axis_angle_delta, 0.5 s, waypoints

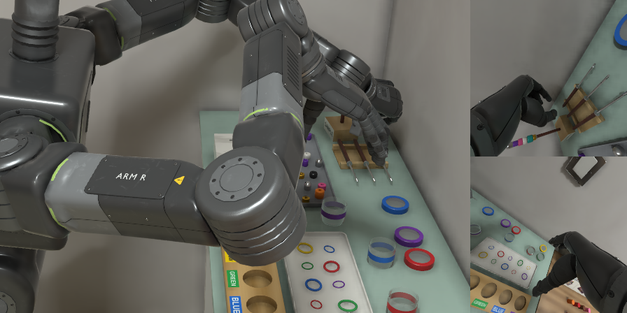R 471 -98 1054, 0 0 -100, 100 0 0, 96, tips 15 -12 123, 21 106 124, 4 106 125, -13 107 122, -28 104 102. L 663 379 860, -2 64 -77, -100 -3 1, 10, tips 15 -29 124, 15 -65 126, 6 -44 74, -10 -40 66, -21 -39 59. Base. Camera 235 -1071 1584, 8 87 -48, 100 -7 4

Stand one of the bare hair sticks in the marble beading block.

right position: 0.0 0.0 0.0
left position: 2.4 0.1 -4.8; rotation: 0.29 -0.84 -0.47 0.3; gripper: 1.0; thumb: 0.0 0.0 0.0; index: 0.0 0.0 0.0; middle: -0.1 0.0 0.0; ring: -0.1 0.0 0.0; little: 0.0 0.1 0.0
base: 0.0 0.0 0.0
